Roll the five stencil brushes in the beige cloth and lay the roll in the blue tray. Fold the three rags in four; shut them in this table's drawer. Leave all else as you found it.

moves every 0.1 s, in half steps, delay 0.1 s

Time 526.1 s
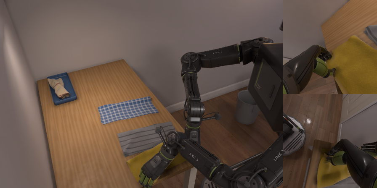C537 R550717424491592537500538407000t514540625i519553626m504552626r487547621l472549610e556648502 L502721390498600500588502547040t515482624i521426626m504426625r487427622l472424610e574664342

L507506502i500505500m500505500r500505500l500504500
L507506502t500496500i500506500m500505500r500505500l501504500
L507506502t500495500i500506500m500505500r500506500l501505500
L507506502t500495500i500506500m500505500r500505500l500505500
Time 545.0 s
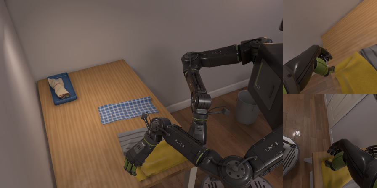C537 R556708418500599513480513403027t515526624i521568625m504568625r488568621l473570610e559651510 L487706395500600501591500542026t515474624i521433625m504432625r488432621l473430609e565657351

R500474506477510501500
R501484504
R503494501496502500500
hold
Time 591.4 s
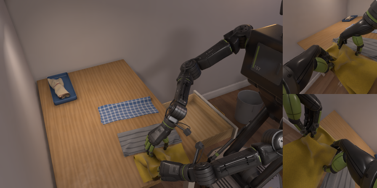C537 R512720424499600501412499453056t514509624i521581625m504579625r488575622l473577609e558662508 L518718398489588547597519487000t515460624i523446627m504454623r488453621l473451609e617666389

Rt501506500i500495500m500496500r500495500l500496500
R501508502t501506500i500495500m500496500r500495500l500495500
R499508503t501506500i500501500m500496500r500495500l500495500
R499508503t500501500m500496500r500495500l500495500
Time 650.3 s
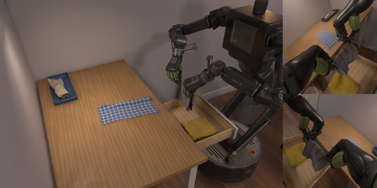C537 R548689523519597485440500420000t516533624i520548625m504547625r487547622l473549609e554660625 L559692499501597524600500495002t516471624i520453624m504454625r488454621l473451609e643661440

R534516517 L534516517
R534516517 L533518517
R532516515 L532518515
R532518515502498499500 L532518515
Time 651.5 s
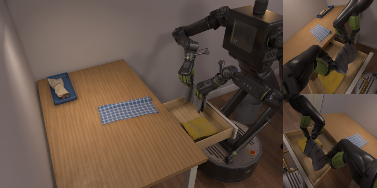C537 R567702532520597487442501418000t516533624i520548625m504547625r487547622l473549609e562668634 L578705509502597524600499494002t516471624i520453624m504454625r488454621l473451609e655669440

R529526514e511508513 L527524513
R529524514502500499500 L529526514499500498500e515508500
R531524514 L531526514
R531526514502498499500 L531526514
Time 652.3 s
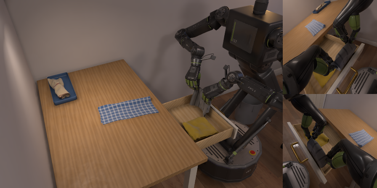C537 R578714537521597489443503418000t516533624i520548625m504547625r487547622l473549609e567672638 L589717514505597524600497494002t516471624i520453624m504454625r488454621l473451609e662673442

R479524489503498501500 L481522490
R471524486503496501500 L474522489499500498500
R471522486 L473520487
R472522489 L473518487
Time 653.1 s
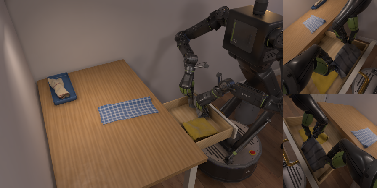C537 R567724532522597492445505417000t516533624i520548625m504547625r487547622l473549609e565674633 L579726509507597524600495494002t516471624i520453624m504454625r488454621l473451609e657675444

R472520488 L474516489
R473520487 L474516489
R474522489501498502500 L476516488
R474522489 L476518488
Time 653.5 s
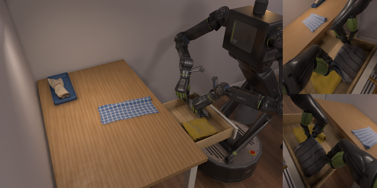C537 R561729529522597492445505416000t516533624i520548625m504547625r487547622l473549609e565675630 L573730506507597524600495494002t516471624i520453624m504454625r488454621l473451609e654676445

R474520489501500502500 L476518488
R472520489 L476518488e482498503
R472522489501500502500e493498481 L474516489
R472522488 L474514489
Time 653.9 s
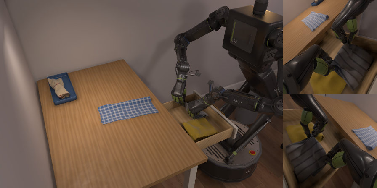C537 R556734526521597493446506416000t516533624i520548625m504547625r487547622l473549609e564675627 L568734504506597524600495494002t516471624i520453624m504454625r488454621l473451609e651676446

R469520486499500503500 L474516489
R468522485 L473516487
R472520488 L476512488
R477514492497500503500 L481508490500500500500
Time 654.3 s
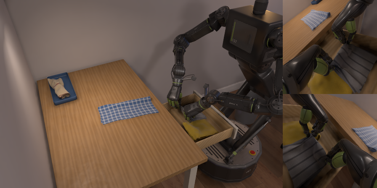C537 R549739523520598493446505416000t516533624i520548625m504547625r487547622l473549609e563675622 L562738501506597524600495494002t516471624i520453624m504454625r488454621l473451609e647676448

R488506496 L490502495
hold
hold
hold
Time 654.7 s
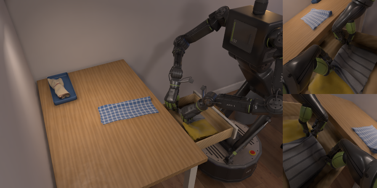C537 R545741522519598491446503416000t515533624i520548625m504547625r487547622l473549609e563676620 L559739500506597524600495494002t516471624i520453624m504454625r488454621l473451609e645676449

hold
R502498499502504499500t501517494i500492496m500497498r500502500l499501500 L502500499499498503500t501484496i500508497m500503499r499498501l499499500
R502500499503506501500t500509498i501504501m499505500r500507500l499505500 L502500499498498505500t500491498i501498500m500494500r499492501l499495500
R502500499500504506500t500499500i501513501m499514501r499516500l499512500 L502498499498500505500t499499500i501487501m500483502r500485501l499488500
Rt499495500i501515501m500512500r500513500l500515500 L500498500500500504500t499502500i501483500m500486500r500484500l500485500
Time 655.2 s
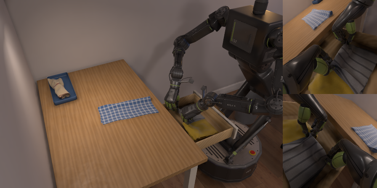C537 R545741522518598492443504418001t516535624i521551625m504550625r487551622l472552609e563677620 L559740499504597523600497495003t516469624i520451625m504450625r487449622l472448609e646677449

R501500497498500507500t499491501i500517501m501514500r501508499l500511500 L497498499500500506500t499504501i500483499m500487500r501488500l500489500
R499500496498500507500t500494501i500509500m500508500r501506500l500507500 L497498497499500509500i500490499l500493500
R499498496497502508500t500498500i500503499m500505500r500505500l500504500 L496498495499500509500i500497500r500497500l501496500
R497496499497502508500m500501500 L494498496502500510500
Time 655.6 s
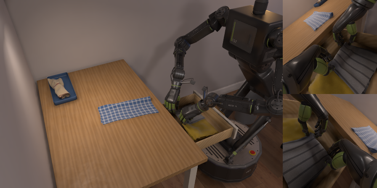C537 R545742521513599491443500418023t515528625i521567626m504566625r488563621l472566609e565678620 L558740499499597523600502495022t515472625i521434625m504435625r488435622l472435609e648677449

R497498499497502508500i500499500 L492498495500500511500
R497498497497502508500 L491498493499500509500l500499500
R497498497 L492498495501500508500
R497496497497500503500 L493498494502500510500
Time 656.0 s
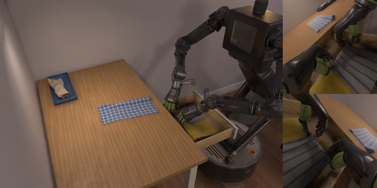C537 R544742520508599489442495419022t515528624i521566626m504566625r487566622l472568609e566679620 L556739498493597523600508495023t515472625i521434625m504435625r487434622l473433609e649678449

R497496499497502503500 L494496496499500509500
R501494502497502503500 L497494497500500506500
R501492502 L497494499
R498490501499502503500 L499494498
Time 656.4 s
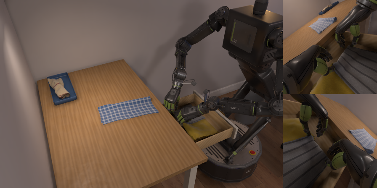C537 R543741520506599486441492419022t515528624i521566626m504566625r487566622l472568609e566680621 L554739496488596524599514495023t515472625i521434625m504435625r487434622l473432609e651678449

R500486500 L499490498
R504484500 L502486499
R503478503 L503480501
R503472503500502500500 L504476500
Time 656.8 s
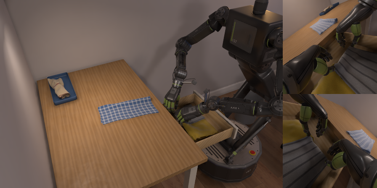C537 R543738520505599486441492420022t515528624i521566626m504566625r487566622l472568609e566679622 L554737496488596524599514495023t515472625i521434625m504435625r487434622l473432609e651678448

R503464503499502498500 L504470500499500498500
R505460502497500497500e486482508 L505464502499500496500
R503454503497500497500 L505458502499500496500
R503452503498502494500 L505454502500500496500
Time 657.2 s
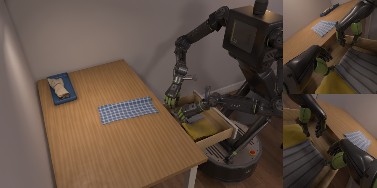C537 R544732520506599485440491420022t515528624i521566626m504566625r487566622l472568609e565677623 L555732496489597523599513495023t515472625i521434625m504434625r487434622l473432609e651676447

R503450501500502494500 L505452502500500494500
R503452501500500494500 L505452502
R503458501 L503458501500500496500e489476487
R503468501500502500500 L502468499500500496500
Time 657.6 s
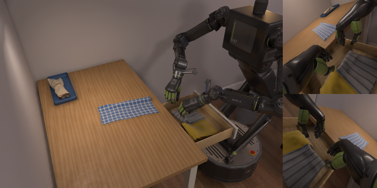C537 R544722520509598484439493421022t515528624i521566626m504566625r487566622l472568609e562673624 L556722496492597523599510495023t515472625i521434625m504434625r487434622l473432609e649672444

R502482499500502500500 L503482501
hold
hold
R501498502
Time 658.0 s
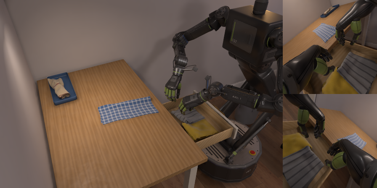C537 R544718520510598484438494422022t515528624i521566626m504566625r487566622l472568609e561672624 L556718496494597523600507495023t515472625i521434625m504434625r487434622l473432609e648669443

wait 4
L500498500
L498498501
hold
hold
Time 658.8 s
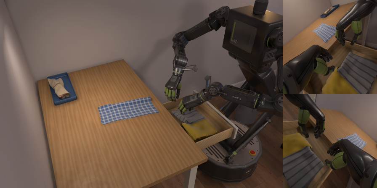C537 R544718520510598484438493422022t515528624i521566626m504566625r487566622l472568609e561672624 L555718496494597523600507495023t515472625i521434625m504434625r487434622l473432609e648669443

hold
R496472500500502500500t500488501i500512500m500512500r500511500l500512500 L497474499497500497500t500512500i500488500m500488500r500490500l500488500
R487448501t500484501i500516500m500514500l500513500 L492454495496498495500t500519500i500481500m500485500r500483500l499481500
R475446501499504503500t500486500m500514500r500511500l501512500 L479454489494496496500i500483500m500485500l500483500
R466460500501502502500r500508500l500507499 L469468486494494496500m500490500r500490499l500491499
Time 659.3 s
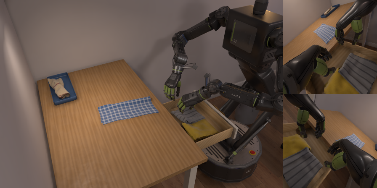C537 R543713520510598484438493422039t515520625i521575626m504575625r487574622l472577610e560670624 L554714495495598522600506496041t515481625i521425625m504426625r487426622l472422610e646667442

R452470497503502501500 L458474480493492498500
R443474497504502500500t500499500 L450480477493490498500r500498500
R437478499505502502500l500501500 L445484474493490498500
R437478499503502503500 L445488474493490498500
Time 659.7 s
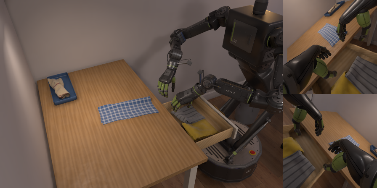C537 R533706520508599486436494423053t515513624i521581626m504581625r487582622l472583609e556666622 L545708491496599516600503501060t515491625i521416625m504416625r487416621l472413609e638665444

R436478501503504503500 L442490473491488499500
R434478507503504503500e482474481 L438490473490486497500
R433480509505506502500e485474482 L438492473492486497500
R433482509503506503500e488478479 L439494475493486498500
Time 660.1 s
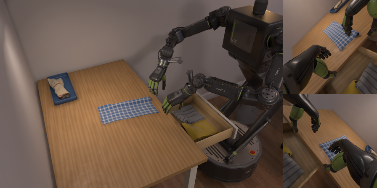C537 R518702520506599489435495424054t515512625i521581626m504582625r487582622l472584609e553661618 L532707484497599510599502510060t515491625i521416625m504416625r487415622l472413609e628662449

R447486508503504503500 L451496478493488498500
R462488506503504503500 L464496486493492498500
R480492504 L482498492
hold
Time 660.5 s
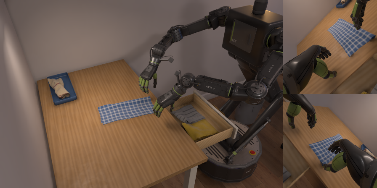C537 R505700522505600491432497427054t515512625i521581626m504582625r487582622l472584609e550657614 L520706479499600505598500518060t515491625i521416625m504416625r487415622l472413609e618659456

L504498499
R504498500
hold
hold
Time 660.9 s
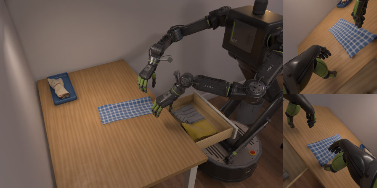C537 R505700522504600491432497427054t515512625i521581626m504582625r487582622l472584609e551657614 L520706479498600504598501518060t515491625i521416625m504416625r487415622l472413609e618659455

B503498500
B511492500
B523483500
B535475500
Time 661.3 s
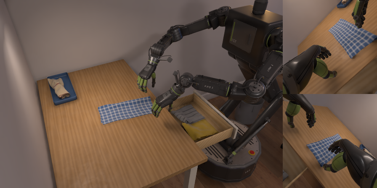C537 R503699522504600492432496427054t515512625i521581626m504582625r487582622l472584609e545657615 L518706479498600505598501519060t515491625i521416625m504416625r487415622l472413609e612659457

B543469500
B547467500
B546467501
B542470501
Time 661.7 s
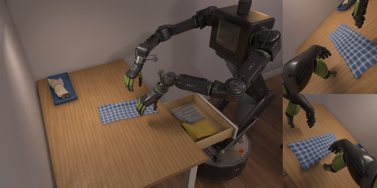C537 R478700527505600491432497427054t515512625i521581626m504582625r487582622l472584609e522657619 L493707484499600504598500518060t515491625i521416625m504416625r487415622l472413609e589659461

B535475501
B525483500
B512491500
hold
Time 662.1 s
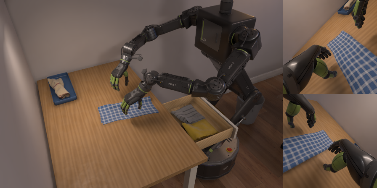C537 R463700530505600491432497427054t515512625i521581626m504582625r487582622l472584609e509657622 L478706487499600504598500519060t515491625i521416625m504416625r487415622l472413609e577659463

hold
hold
hold
hold
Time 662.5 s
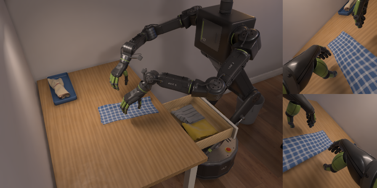C537 R464699530504600491432496427054t515512625i521581626m504582625r487582622l472584609e509657622 L479706487498600504598501519060t515491625i521416625m504416625r487415622l472413609e576659463

hold
hold
hold
hold
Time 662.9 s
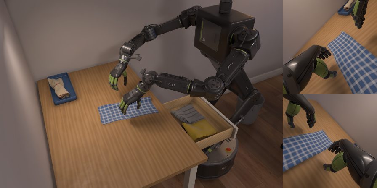C537 R463700530504600491432497427054t515512625i521581626m504582625r487582622l472584609e508657622 L478706487499600504598501519060t515491625i521416625m504416625r487415622l472413609e576659463

L500506504
L495518510500502500500
L493526516
L493528516498502501500
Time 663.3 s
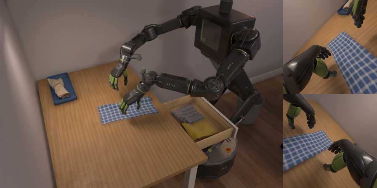C537 R463700530504600491432497427054t515512625i521581626m504582625r487582622l472584609e508657622 L477709488499600505598501518060t515491625i521416625m504416625r487415622l472413609e575661465

L494530513496502501500
L497532510498502501500
L498532507498502501500
L500526504498502501500
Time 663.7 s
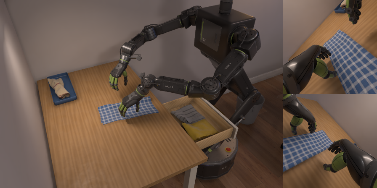C537 R463700530504600491432497427054t515512625i521581626m504582625r487582622l472584609e508657622 L476716491498600503599501516060t515491625i521416625m504416625r487415622l472413609e574663469

L503514503
L503504501
hold
hold
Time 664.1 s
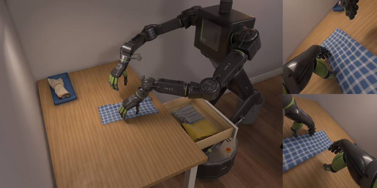C537 R463700530504600491432497427054t515512625i521581626m504582625r487582622l472584609e508657622 L476719491498600502599501516060t515491625i521416625m504416625r487415622l472413609e574664469

hold
hold
hold
L504496500
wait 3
L502502499
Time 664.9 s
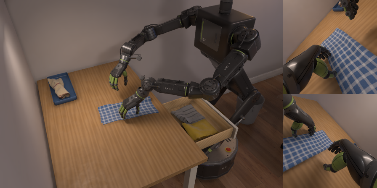C537 R463700530504600491432497427054t515512625i521581626m504582625r487582622l472584609e508657622 L476719491498600502599501516060t515491625i521416625m504416625r487415622l472413609e574664469

L502510499
L500514500
L503514501
L503514501t500499500
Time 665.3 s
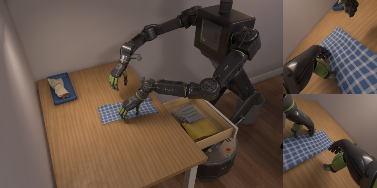C537 R463700530504600491432497427054t515512625i521581626m504582625r487582622l472584609e508657622 L476721491498600502599502516060t515492625i521416625m504416625r487415622l472413609e574665470

hold
L504514500
L504514499t501498500
L504512499m501498501
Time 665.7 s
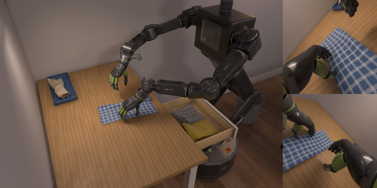C537 R463699530504600491432497427054t515512625i521581626m504582625r487582622l472584609e508657622 L476721491498600502599502516061t514492624i521416625m504417625r487415622l472413609e574665470

Lt502497500
L506510500
Lt502496500
L504510500m500497501
hold
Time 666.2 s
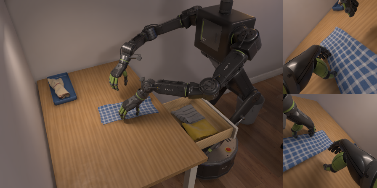C537 R463699530504600491432497427054t515512625i521581626m504582625r487582622l472584609e508657622 L476721491498600502599502516060t515491624i521416625m504416625r487415622l472413609e574665470

Lt501496500
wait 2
Lt501493500i500505500m500504501r500505500l500506500
Lt500494500
Li500505500m500505500r500505500l500506500
L502508499t500495500i500505500m500505500r500505500l500506500
Li500505500m500505500r500505500l500506500
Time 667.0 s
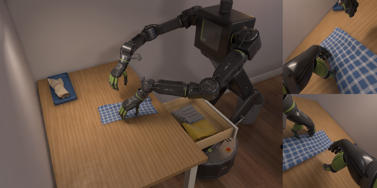C537 R463700530504600491432497427054t515512625i521581626m504582625r487582622l472584609e508657622 L475721491498600502599502515052t515488624i521421625m504420625r487421622l472421609e574665470

L502510499i500505500m500505500r500505500l500506500
L501510497t500495500i500505500r500506500l500506500
L501510497i500504500m500504500r500506500l500505500
L501508497t501495500i500504500m500504500r500506500l500505500
